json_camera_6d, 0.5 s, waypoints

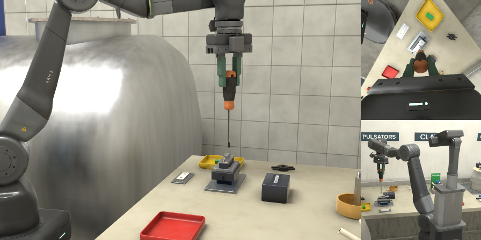R 126 -99 1093, 2 98 19, 89 -10 43, 31. Camera 367, 0 -98 -18
{"arm": {"position": [0.126, -0.099, 1.093], "rotation": [-0.446, -0.158, 0.881, 0.895, -0.102, 0.434], "gripper": 0.031}}

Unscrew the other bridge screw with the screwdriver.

{"arm": {"position": [0.129, -0.099, 1.105], "rotation": [0.590, -0.159, 0.792, 0.807, 0.098, -0.582], "gripper": 0.015}}
